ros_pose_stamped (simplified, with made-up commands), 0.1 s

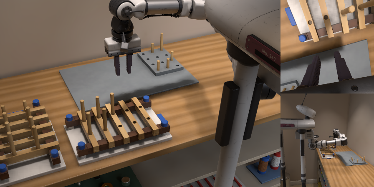R 591 265 174, 0 1 -100, 5 100 1, 29. Base. Camera -469 652 855, 76 -32 -57, -39 -92 0
pose: {position: {x: 0.5915, y: 0.2647, z: 0.1737}, orientation: {x: 0.026, y: 1.000, z: 0.003, w: 0.000}}
gripper: {position: 0.0288}
base: {forward: 0.0000, left: 0.0000, turn_left: 0.000}

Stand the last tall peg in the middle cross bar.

pose: {position: {x: 0.6343, y: 0.2252, z: 0.1694}, orientation: {x: 0.040, y: 0.999, z: -0.001, w: 0.003}}
base: {forward: 0.0000, left: 0.0001, turn_left: 0.000}
